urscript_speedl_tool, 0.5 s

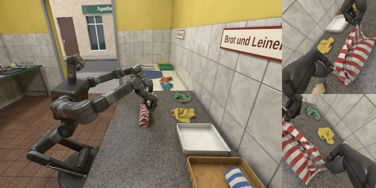R 49 468 807, 2 100 0, 96 -2 29, 0, tips 15 36 124, 22 47 125, 6 48 126, -12 47 122, -28 49 109. L 42 468 1034, 1 100 -1, -88 2 48, 0, tips 14 -40 124, 22 -49 125, 8 -50 126, -12 -47 122, -28 -48 109. Base. Camera 604, -1 41 91, 100 3 0

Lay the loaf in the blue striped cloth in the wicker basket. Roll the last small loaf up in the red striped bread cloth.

speedl(in_tool([0.029, -0.105, 0.004, 0.02, 0.00, -0.05]), a=5) # right
rq_move(255) # right
set_thumb([0.000, 0.000, 0.000]) # right
set_index([0.000, 0.000, 0.000]) # right
set_middle([0.000, 0.000, 0.000]) # right
set_ring([0.000, 0.000, 0.000]) # right
set_little([0.000, 0.000, 0.000]) # right
speedl(in_tool([0.056, 0.094, 0.004, -0.02, -0.01, 0.00]), a=5) # left
rq_move(255) # left
set_thumb([0.000, 0.000, 0.000]) # left
set_index([0.000, 0.000, 0.000]) # left
set_middle([0.000, 0.000, 0.000]) # left
set_ring([0.000, 0.000, 0.000]) # left
set_little([0.000, 0.000, 0.000]) # left
set_base([0.000, 0.000, 0.000])
